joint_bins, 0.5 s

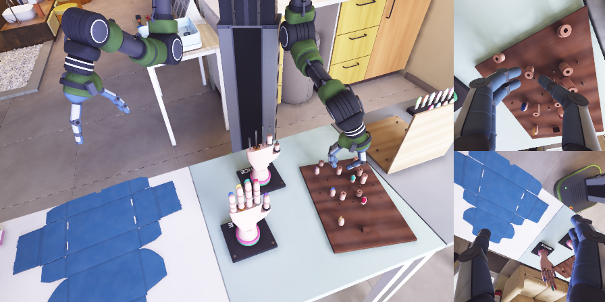R joints 3 14 115 -11 -91 -167, 564 -269 353, 0 0 -100, -94 35 0, 126, tips 0 -75 146, 12 74 147, -12 74 147. L joints 27 -13 97 -29 -65 -119, 345 396 61, -2 -12 -99, 18 98 -12, 27, tips 0 23 145, 12 -22 146, -12 -22 147. Torso joints 800. Base. Camera 1031 237 792, -67 -24 -71, -24 97 -10

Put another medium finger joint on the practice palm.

128 128 128 128 128 128 255 128 128 128 128 128 128 128 128 128 128 131 111 124 140 136 19 128 122 128 128 134 128 128 135 128 128 128 128 128
